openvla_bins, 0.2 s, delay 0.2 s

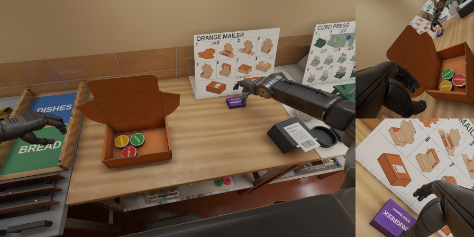R 298 -113 770, -2 48 88, -19 -86 47, 76, tips 13 -5 104, 20 84 105, 5 83 105, -8 34 56, -18 33 50. L -339 48 445, 12 43 89, -60 75 -29, 24, tips 13 -22 104, 17 -58 105, 4 -58 105, -11 -58 102, -23 -60 92. Base. Head -10 54. Camera 624, 0 -59 -81

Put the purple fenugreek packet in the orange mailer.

127 139 142 128 127 127 241 128 128 128 128 128 128 128 128 128 128 128 128 128 128 128 128 128 128 128 128 128 75 128 128 128 128 128 128 128 128 128 128 128 128 128 128 128 128 128 128 128 128
